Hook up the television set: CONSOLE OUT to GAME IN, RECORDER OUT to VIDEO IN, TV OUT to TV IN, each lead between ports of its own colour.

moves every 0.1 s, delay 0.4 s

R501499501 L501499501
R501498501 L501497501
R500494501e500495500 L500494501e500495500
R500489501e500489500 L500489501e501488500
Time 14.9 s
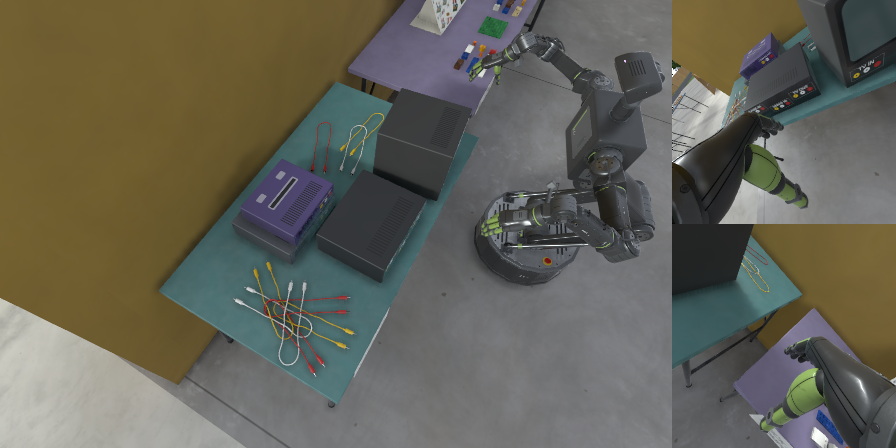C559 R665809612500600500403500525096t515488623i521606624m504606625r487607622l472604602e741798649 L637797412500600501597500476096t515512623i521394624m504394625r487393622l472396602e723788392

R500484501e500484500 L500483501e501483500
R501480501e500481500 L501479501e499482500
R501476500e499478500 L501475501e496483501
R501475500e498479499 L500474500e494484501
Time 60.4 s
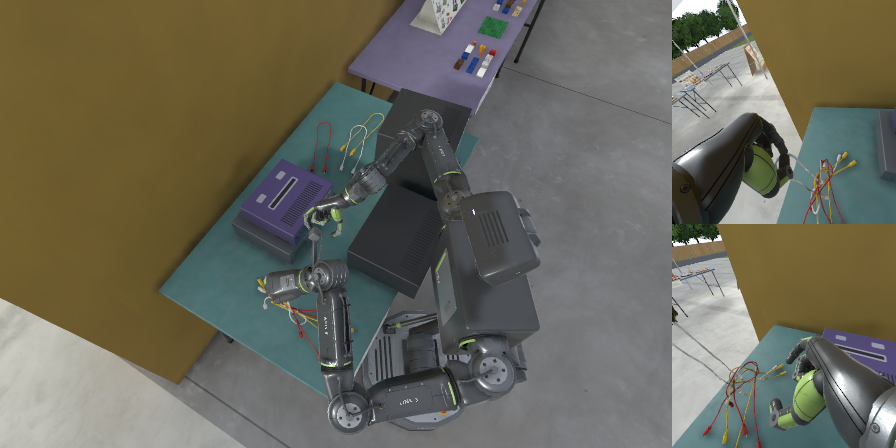C559 R487770394475574438408501538038t515510614i515583615m506544574r490540566l479539559e572741474 L463754347486596526598510517000t517461607i519449608m507455563r490457556l478458551e507746271

R492520471495509503500e466528481
R491520471494509504500e468533475
R490522469494510504500
R489523468494511505500
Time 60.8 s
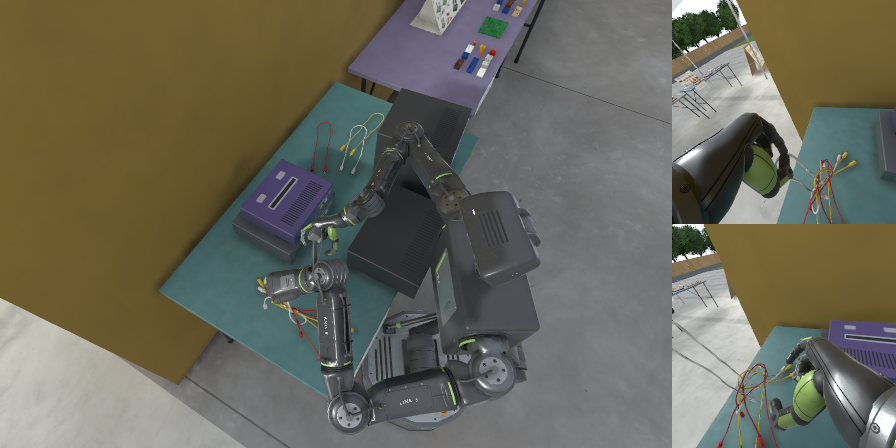C559 R483778384465568436412500548038t515510614i515583615m506544574r490540566l479539559e559750470 L463754347486596526598510517000t517461607i519449608m507455563r490457556l478458551e507746271

R487523468495509505500
R483523468496506504500
R482519472498504502500e483521469
R485515478499502501500e486512476
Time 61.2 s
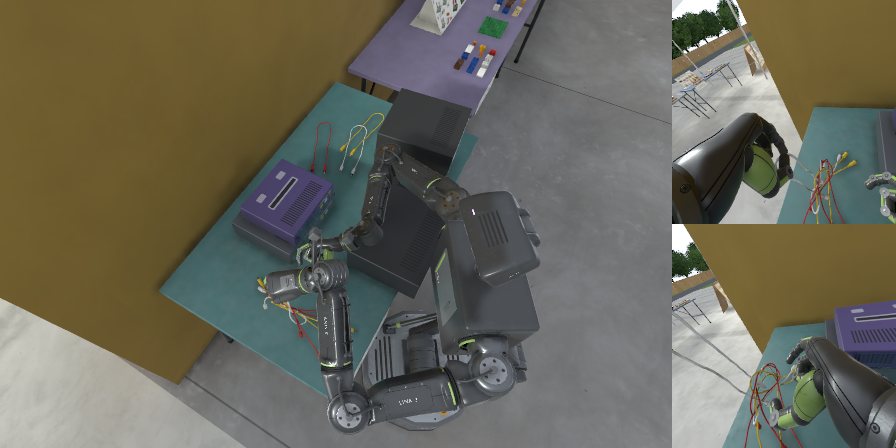C559 R477789369450559436421500562038t515510614i515583615m506544574r490540566l479539559e542769456 L463754347486596526598510517000t517461607i519449608m507455563r490457556l478458551e507746271

R491508487
R497502496
R501499500
hold
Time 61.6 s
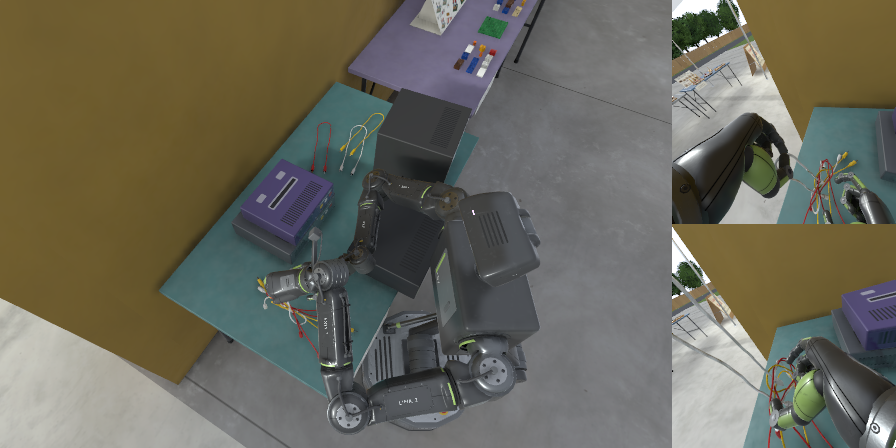C559 R469797358444555438425500567038t515510614i515583615m506544574r490540566l479539559e536778445 L463754347486596526598510517000t517461607i519449608m507455563r490457556l478458551e507746272

L501499499
hold
hold
hold
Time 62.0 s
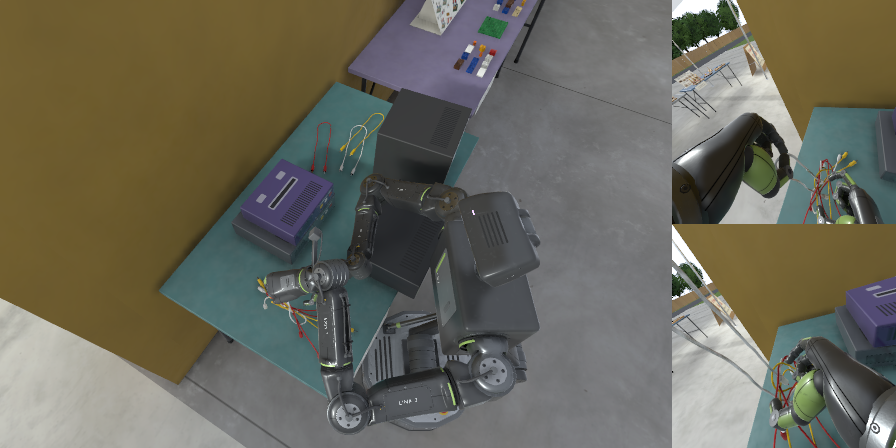C559 R467799356444554437425500567038t515510614i515583615m506544574r490540566l479539559e534780442 L463754347486596526598510517000t517461607i519449608m507455563r490457556l478458551e507746271

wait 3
R500499500500501500500
hold
hold
R497499495500498501500t500499501i500502503
R493499490499495501500t500496506i500505507
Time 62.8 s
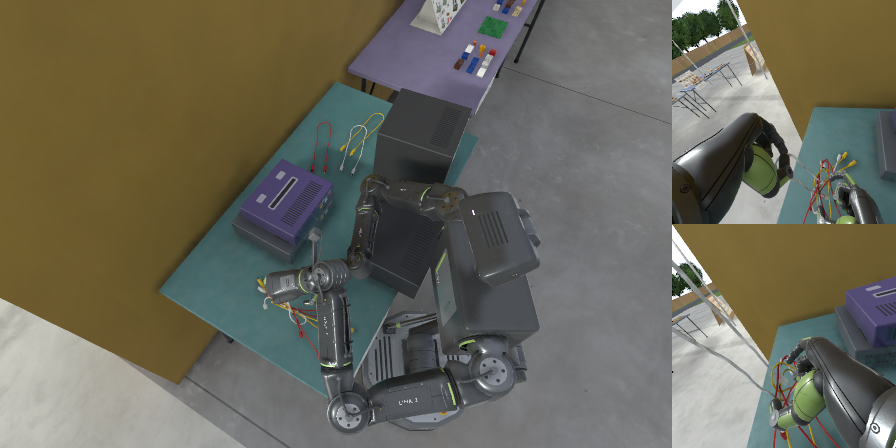C559 R467799356444554438426500567038t515510614i515583615m506544574r490540566l479539559e534780441 L463754347486596526598510517000t517461607i519449608m507455563r490457556l478458551e507746271

R491499487498494502500
R489499485498493502500
R490501485498493502500
R491503487498494501500t500500501
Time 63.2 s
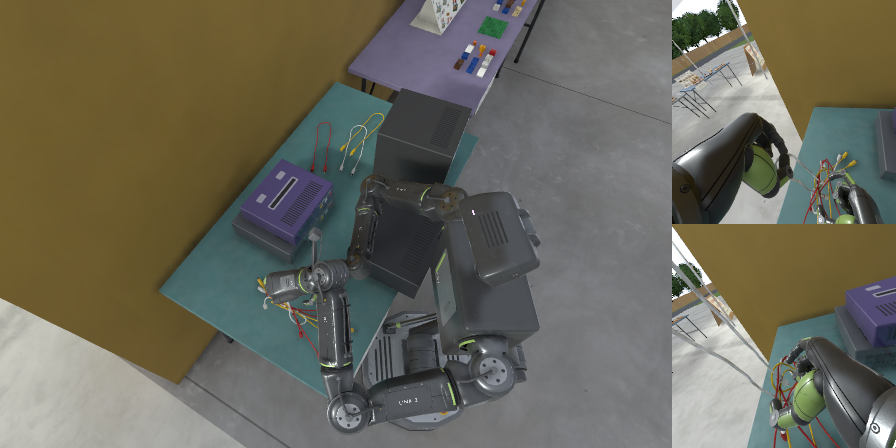C559 R467799356444554437425500566039t515510614i515584616m506544574r490540566l479539559e534780441 L463754347486596526598510517000t517461607i519449608m507455563r490457556l478458551e507746271

R495510492e498501496
R499515497500499501500e501504497
R502519499t500499500
R502520500
